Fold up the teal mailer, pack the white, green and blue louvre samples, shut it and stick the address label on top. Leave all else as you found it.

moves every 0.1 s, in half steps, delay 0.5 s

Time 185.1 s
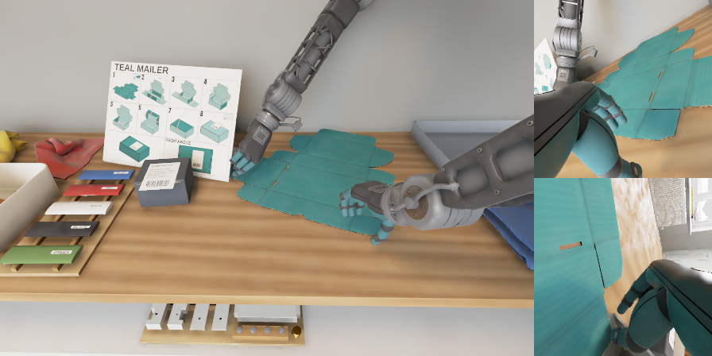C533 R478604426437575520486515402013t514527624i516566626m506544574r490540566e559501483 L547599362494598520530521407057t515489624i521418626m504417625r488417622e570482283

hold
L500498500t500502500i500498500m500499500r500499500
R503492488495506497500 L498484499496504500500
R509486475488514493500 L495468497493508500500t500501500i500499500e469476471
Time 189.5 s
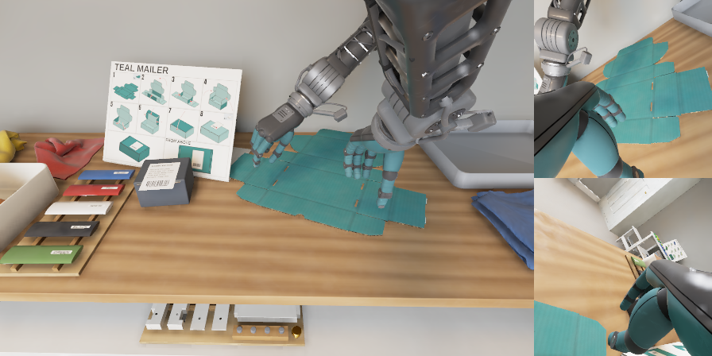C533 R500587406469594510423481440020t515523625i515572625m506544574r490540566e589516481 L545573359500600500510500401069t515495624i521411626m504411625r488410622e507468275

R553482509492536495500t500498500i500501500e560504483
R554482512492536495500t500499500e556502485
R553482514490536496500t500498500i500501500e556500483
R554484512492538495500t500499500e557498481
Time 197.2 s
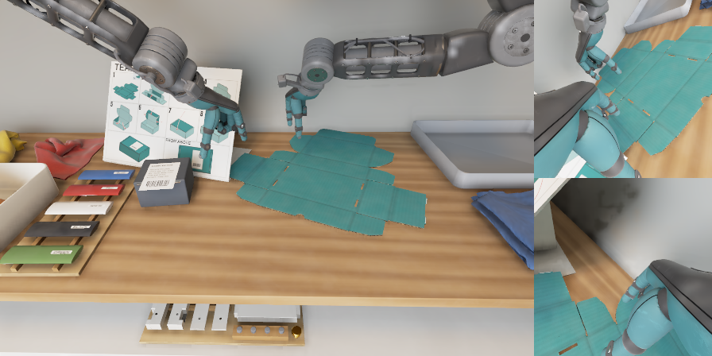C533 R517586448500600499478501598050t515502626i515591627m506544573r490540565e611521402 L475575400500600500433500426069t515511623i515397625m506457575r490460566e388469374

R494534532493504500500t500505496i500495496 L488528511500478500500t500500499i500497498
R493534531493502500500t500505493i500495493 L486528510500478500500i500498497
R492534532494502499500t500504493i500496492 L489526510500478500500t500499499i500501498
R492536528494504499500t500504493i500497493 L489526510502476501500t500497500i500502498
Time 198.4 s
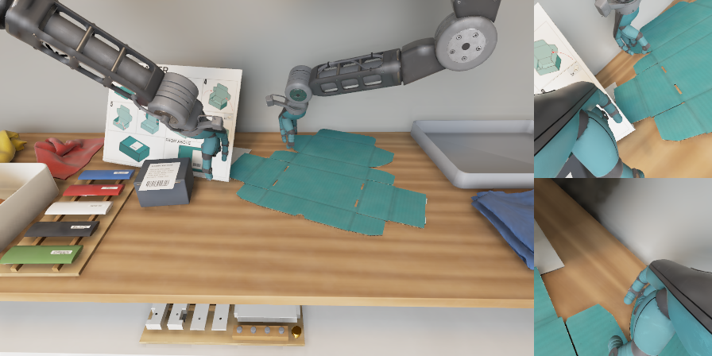C533 R514608464502599486485514598027t515518614i516576615m506544573r490540564e596524413 L468592407500600500476500403044t515495622i515414620m506457574r490460566e398482364

R526500476 L499548509t500497499i500503498m500500499r500500499
R532500475 L500532504t500494499i501506498m500500497r500500497
R538500477 L500514500t500490499i501510498r500500497
R544500478 Lt500504499i500495500m500500502r500500501
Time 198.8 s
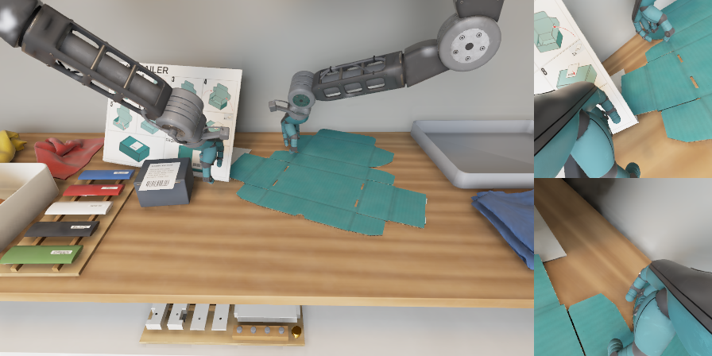C533 R517610460502599486484514598037t515511613i515583614m506544574r490540566e599524411 L466601409500600500489500401035t515488616i515419617m506457574r490459566e403488361

R544500478 L500500500i499491500r500500503
R543500480
R539500482
R527500486
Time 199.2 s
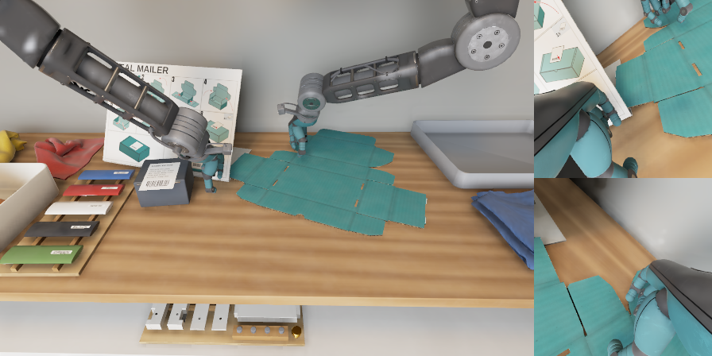C533 R523610455502599486484514598037t515511614i515583614m506544574r490540566e605523408 L466608410500600500489500401025t515481614i516426614m506456571r490460563e407492361

hold
R501500498
hold
hold
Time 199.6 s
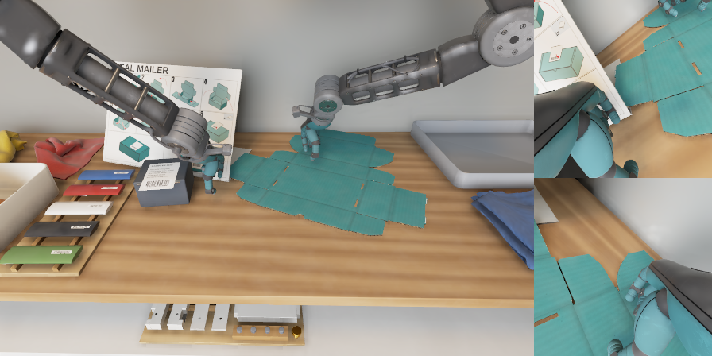C533 R532609450502599486484514598037t515511614i515583614m506544574r490540566e613520404 L466608410500600500489500401036t515488614i515417614m506456574r490460566e407492361

hold
R482498510
R462498523e468512520
R442496537e450516530
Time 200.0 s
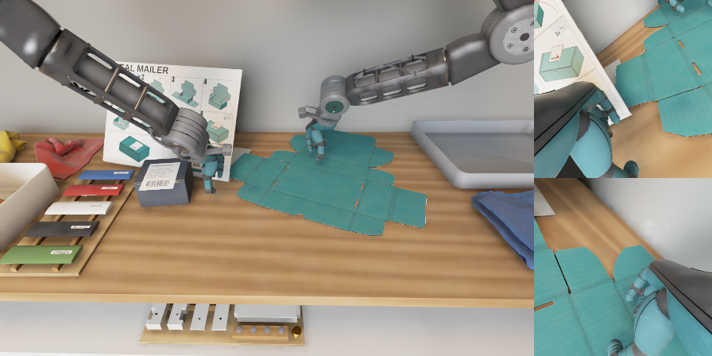C533 R534610450502599486484514598037t515511614i515583614m506544574r490540566e615519404 L466608410500600500489500401037t515489614i515417614m506456575r490460566e407492361

R433494543498500499500
R434494542
R443498535497500501500
R465508523
R484518511
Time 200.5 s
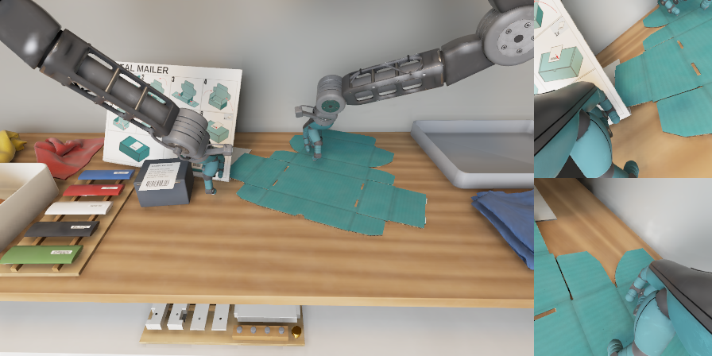C533 R529609453502599486484514598037t515511614i515583614m506544574r490540566e609521407 L466608410500600500489500401037t515489614i515417614m506456575r490460566e407492361

R502518497
R509512489
R516506482
R518504478
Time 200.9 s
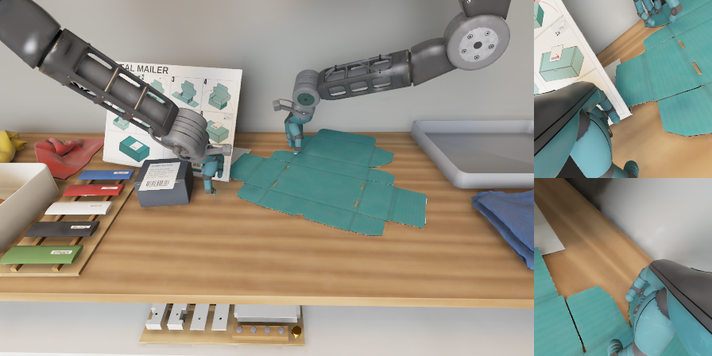C533 R516609461502599485485516598037t515511614i515583614m506544574r490540566e598524412 L466608410500600500489500401037t515489614i515417614m506456575r490460566e407492361

R525502475
R530502474
R538502477
R543502477i499500501e539492491 L500502500
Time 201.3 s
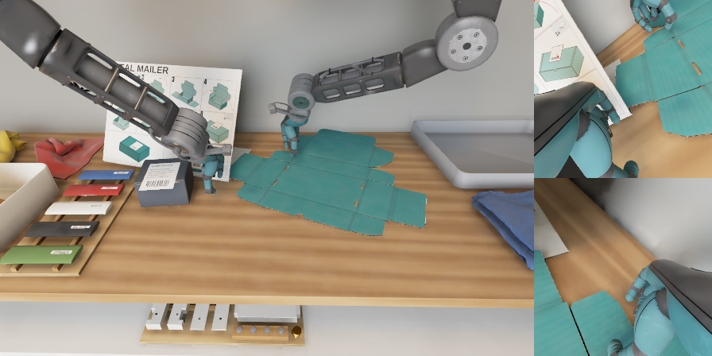C533 R516612460502599484484516598037t515511614i515583614m506544574r490540566e598524411 L466608410500600500489500401037t515489614i515417614m506456575r490460566e407492361

R544502478 L502510501
R545502476 L502516501
R544504478 L503512499
R539504479
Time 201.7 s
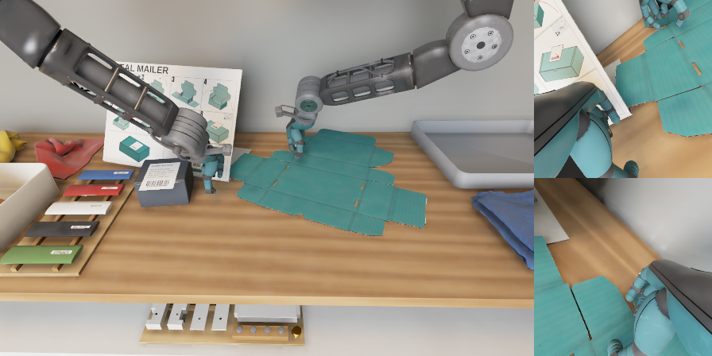C533 R521612455502599485484515598037t515511614i515583614m506544574r490540566e604523408 L466608410500600500489500401037t515489614i515417614m506456575r490460566e407492361

R525504487
L500500500
hold
hold
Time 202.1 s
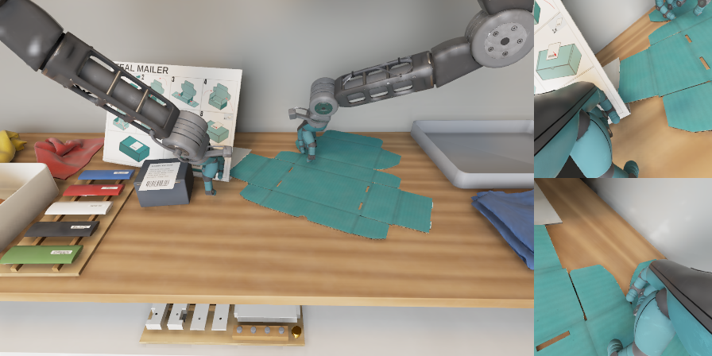C533 R530611451502599485484515598037t515511614i515583614m506544574r490540566e612520405 L466610411500600500489500401037t515489614i515417614m506456575r490460566e408493361

R510504492
R517504487
R521506485i500500501
R520506487 L500500500
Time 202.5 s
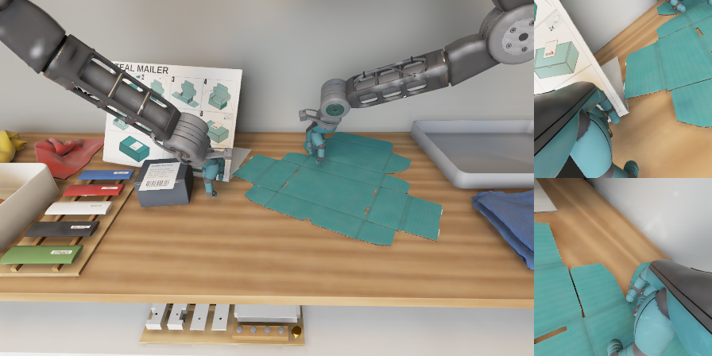C533 R534611449502599485484515598037t515511614i515582614m506544574r490540566e614519404 L466610411500600500489500401037t515489614i515417614m506456575r490460566e408494362

R514506490i501500501 L498500511
L496500521
L498500534
R500506493 L498500541
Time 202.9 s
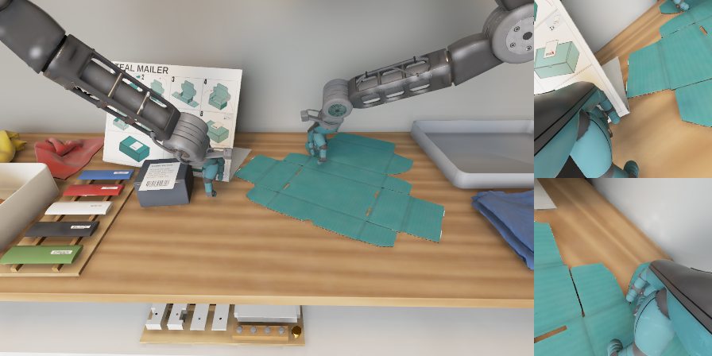C533 R536611447502599485484515598037t515511614i515583614m506544574r490540566e616519403 L466610411500600500489500401037t515489614i515417614m506456575r490460566e408494362

R487506483 L500500545
R474506470i500499500 L500500545
R460504459 L500500545
R456504456e470510488 L500500545
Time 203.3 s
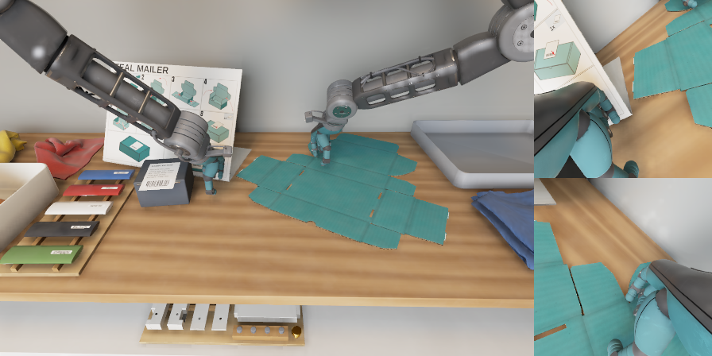C533 R537611447502599486484515598037t515511614i515583614m506544574r490540566e617518402 L465610415500600500489500401037t515489614i515418614m506456575r490460566e408494363

R455502458e469510490 L499500547
R457502459 L500500545
R455502458i501499501 L499500539i500499501
R455502458 L502500532
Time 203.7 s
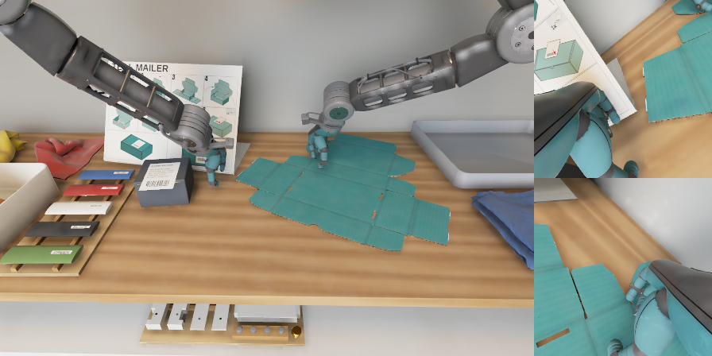C533 R533612442502599485485515598038t515511614i515584614m506544574r490540566e614519400 L466610424500600500489500401037t515489614i515418614m506456575r490460566e408497367

R454502460 L511500512
R457502459 L527500491i500499500
R457502459 L540500485
R457502459i500499500 L546500494
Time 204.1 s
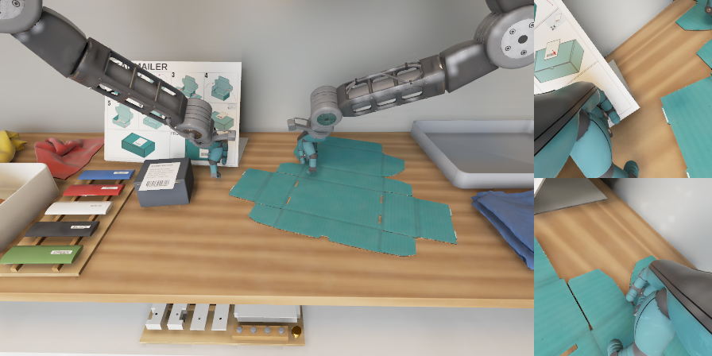C533 R524612434502599485485515598037t515511614i515583614m506544574r490540566e608521397 L466610434500600500489500401037t515489614i515418614m506456575r490460566e408499372

R455502458 L536500513
R455502458 L517502529i500501500
R456500461e460502492 L501500536
R458500462e462502493 L493500531
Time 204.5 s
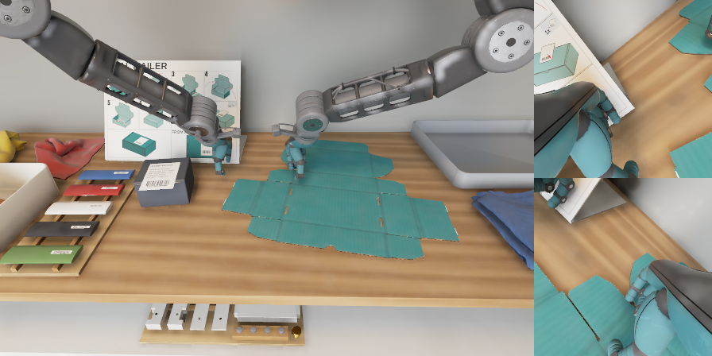C533 R515612426502599485485515598037t515511614i515583615m506544574r490540566e600522393 L471610434500600500489500401037t515489614i515417615m506456575r490460566e410502372

R463500465 L482500517i500500499
R467500470 L472500504i500499499e490492496
R478500482i500501500 L468500499
L468500499
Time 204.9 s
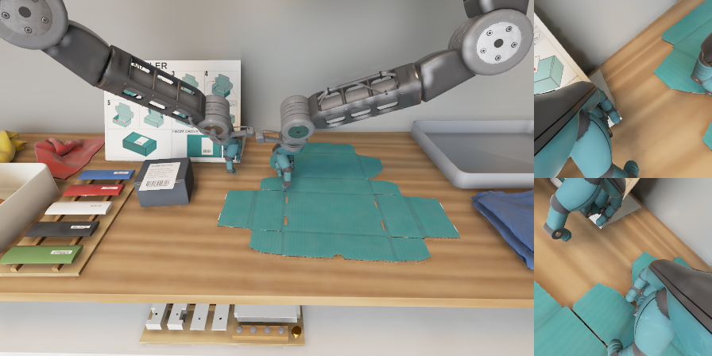C533 R506612418502599485485515598037t515511614i515582614m506544574r490540566e592522390 L476611439500600500489500401037t516489614i515418615m506456575r490460566e413505374

L468500499
L472500496
L494494491
L518486486
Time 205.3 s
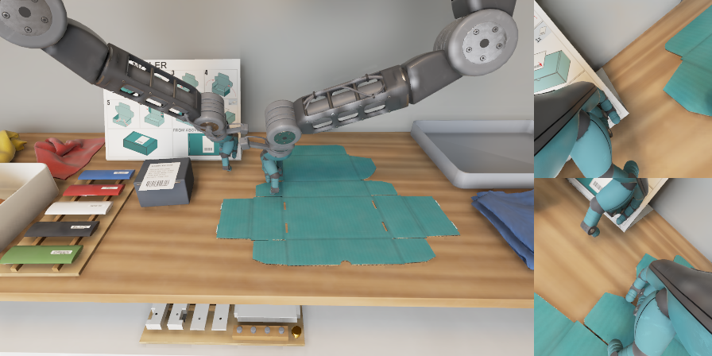C533 R500612412502599485485515598037t515511614i515582614m506544574r490540566e586522388 L471610441500600500489500401037t515489614i515417614m506456575r490460566e411504375

L525470468
L517452450
L510440435
L508438434
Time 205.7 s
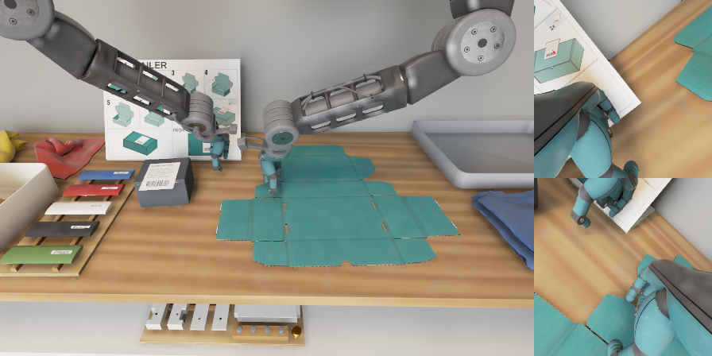C533 R500612412502599485485516598037t515511614i515583614m506544574r490540566e586522388 L466610440500600500489500401037t515489614i515417614m506456575r490460566e409501374

L508448446
L505462461
L504480479
hold
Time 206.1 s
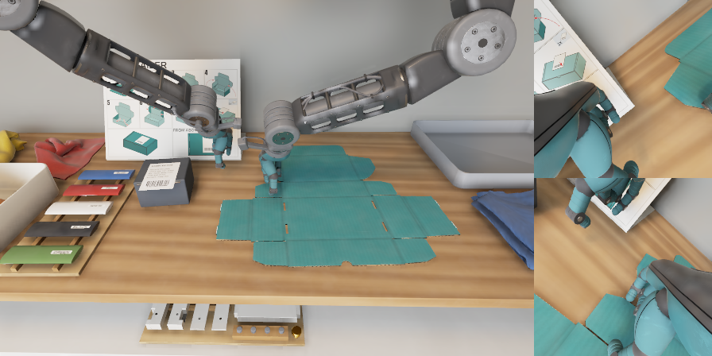C533 R500612412502599485484516598037t515511614i515583614m506544574r490540566e586522388 L470601431500600500489500401037t515489614i515417614m506456575r490460566e405495370

hold
hold
R499478502 L507506507500496500500t500503504i500497505
R500456500i500499500 L517510515500492500500t500504505i500496507
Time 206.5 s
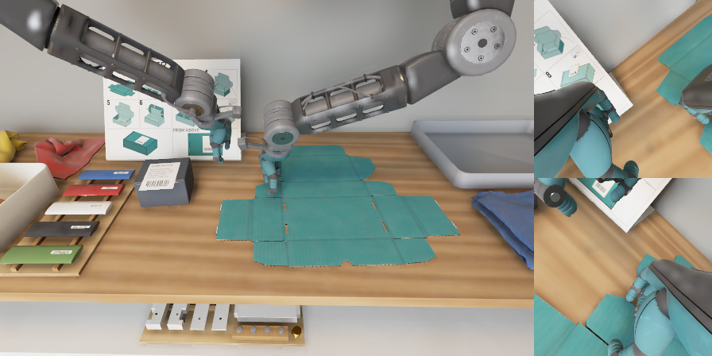C533 R500612412502599485485516598037t515511614i515583614m506544574r490540566e586522388 L471592422500600500489500401037t515489614i515417614m506456575r490460566e401489366

R523448479504500500500t500501499i500499499 L522512518500490500500t500504507i500495508
R546454456509498501500t500502498 L520510517500490500500t500503505i500497505
R567464433511498502500t500504500i500496500m500500499r500500499 L519512514500490500500t500504505i500496504
R577472425512498500500t500501497i500498496m499500500r499500500e577476470 L520512517500490500500i500496503
R580476420513498501500t500503500i500496499m500500499r500500499e575472474 L521512520500490500500t499506502i500496502
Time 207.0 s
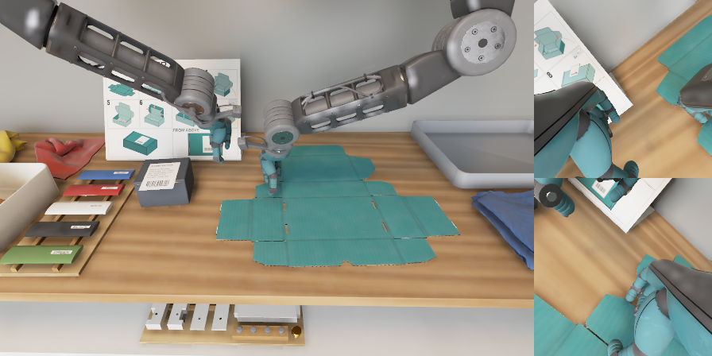C533 R499609412502599485484516598037t515511614i515583614m506544574r490540566e588522387 L472593423500600500491500400040t515491616i515415617m506456575r490460566e404491366

R579476422513498501500t501508498i501492498m500500497r500500498e570468475 L519510519500490500500t500505501i500497501
R579476422512498503500t500501500i500499500m501500500r501500500e565466475 L520510517500490500500t500506500i500496500
R577478421512498503500t501505499i501496498m500500499r500500499e560466479 L519512519500490500500t500505500i500496500
R577482418513498501500t501497496i500503496m500500502r500500502e549466481 L519512519500490500500t500506500i500496500
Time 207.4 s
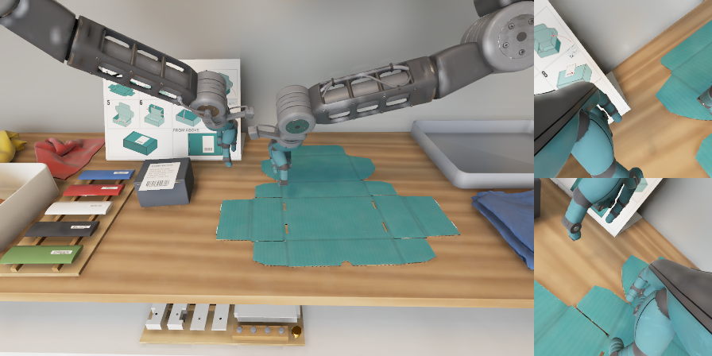C533 R510600402501600490483510598033t515514613i515580614m506544574r490540566e602518380 L476596426500600500499500400048t515496623i515409624m506456575r490460566e409497365

R573490416513498501500t500501499i500499499m499500500r499500500e538470481 L519510519500492500500t500506500i500495499
R560510410512496503500t500498497i500503498m500500502r500500501 L517514518499492502500
R545532408512492503500m500500501 L517516522502490501500t500503499i500497499
R523550413511490502500 L512524526502492501500
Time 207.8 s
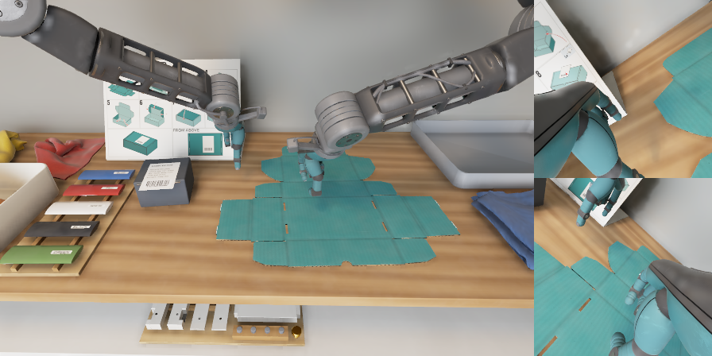C533 R526595386500600499482500598027t515518611i516575611m507544573r490540565e616511375 L480598430500600500506500400057t515502624i515403626m506456575r490460566e415502365

R510558424508490503500 L504534528500494500500
R502552444506492501500 L494538529
R501538461 L490534524
R499520478500498500500 L481520512
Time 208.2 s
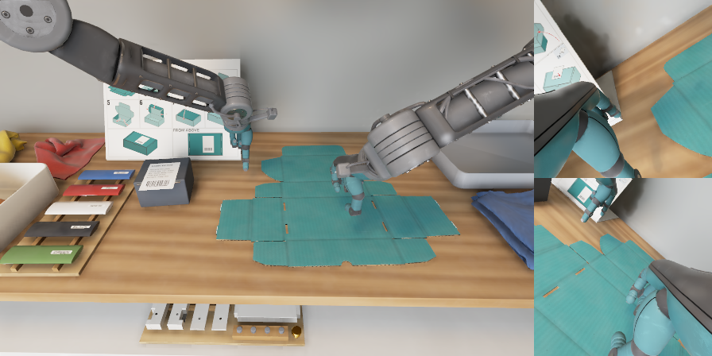C533 R540595368498600509479491597027t515518608i516576608m506544574r490540565e620507371 L484601434500600500512500401065t515509624i515400625m506456575r490460566e421507366

L475508499
R501502498 L467502489
L467500484
R500500500 L464500482
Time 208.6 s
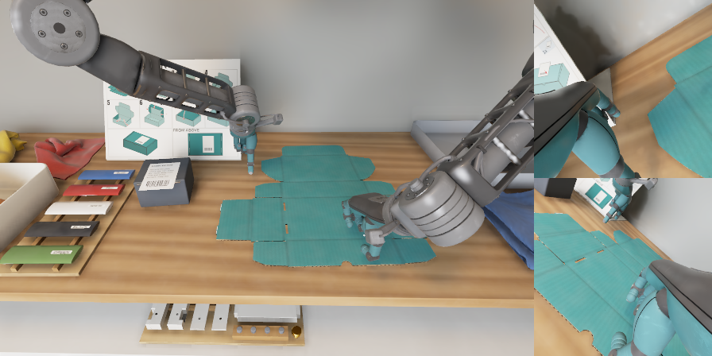C533 R542606354496599515473484595029t516517607i516578608m506544574r490540566e609509367 L484608440500600500516500401068t515510623i515398625m506456575r490460566e426511369

L466500483
L466500483i500498499
L468500483
L477498484i500497499
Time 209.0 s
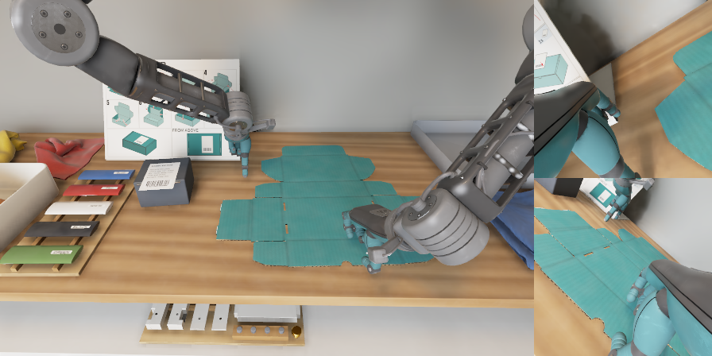C533 R542607352495599515473484595029t516517607i516578608m506544574r490540566e608509366 L479610440500600500516500401068t515510623i515397625m506456575r490460566e422509369

L489494484
L508480476i499495498
L518462467
L521444454i499499499e490470468
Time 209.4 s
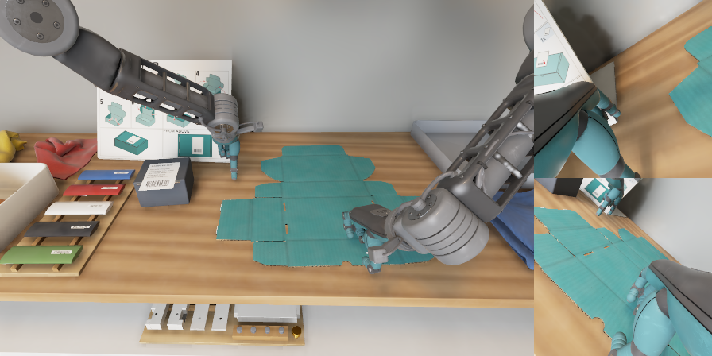C533 R542607352495599515473484595029t516517607i516578608m506544574r490540566e608509366 L472610436500600500516500401068t515510623i515398625m506456575r490460566e417505367

L520436449i500499500e484464464
L515444453
L511458467
L506476483
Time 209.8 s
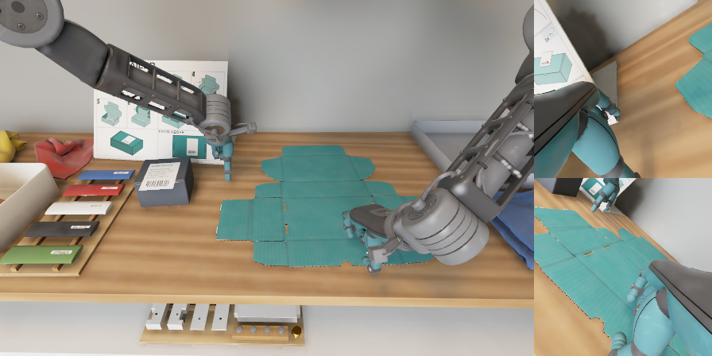C533 R542607352496599515473484595029t516517607i516578608m506544574r490540566e608509366 L471607432500600500516500401069t515510623i515396624m506456575r490460566e415502365

hold
hold
hold
hold
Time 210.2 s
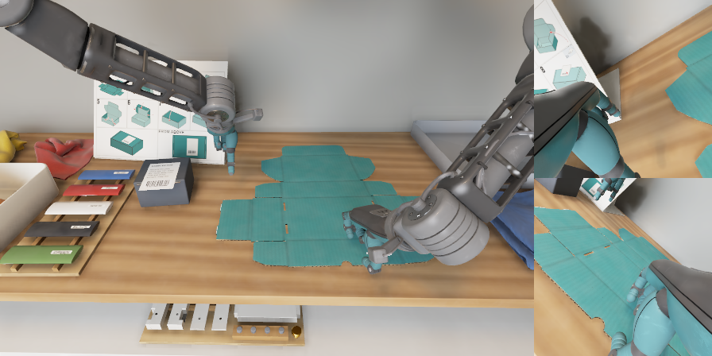C533 R542607352495599515473484595029t516517607i516578608m506544574r490540566e608509366 L475595422500600500516500401069t515510623i515396624m506456575r490460566e412495359

hold
hold
hold
hold
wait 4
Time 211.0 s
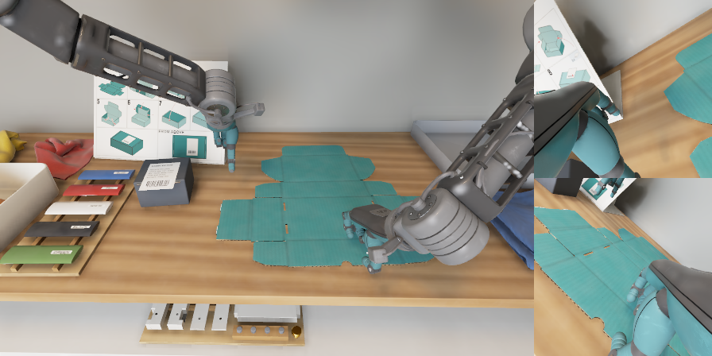C533 R542607352496599515473484595029t516517607i516578608m506544574r490540566e608509366 L475593420500600500516500401069t515510623i515396624m506456575r490460566e411494358

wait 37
L504500493503512499500i500501500
L509500489505522496500t500499501i500502501
L511498486508530495500
L511498486509534494500t500497501i500502501
L512500484510536492500
L512500484510536492500i500502501
L514498485509536494500t500494502i500508502m500500499r500500499
L514498485509536494500t500498500i500502500m501500500r501500500
